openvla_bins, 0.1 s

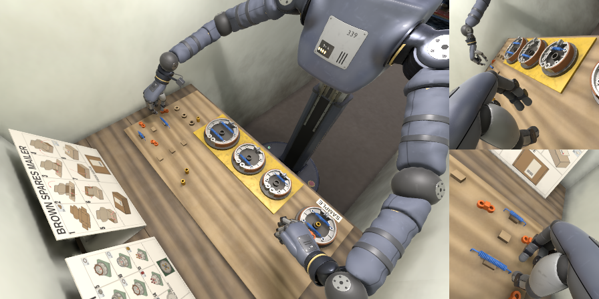R -297 -177 977, -4 55 83, -75 54 -39, 7, tips 15 31 124, 15 62 125, 6 43 74, -10 40 66, -21 39 59. L 180 254 627, -20 39 90, 24 91 -34, 31, tips 15 -24 124, 24 -70 125, 7 -70 126, -10 -40 66, -22 -39 60. Base. Camera 800, 3 -55 -83

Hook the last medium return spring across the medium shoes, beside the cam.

130 133 130 128 128 128 26 128 128 128 128 128 128 128 128 128 128 128 128 128 128 128 128 128 128 128 128 128 83 128 128 128 128 128 128 128 128 128 128 128 128 128 128 128 128 128 128
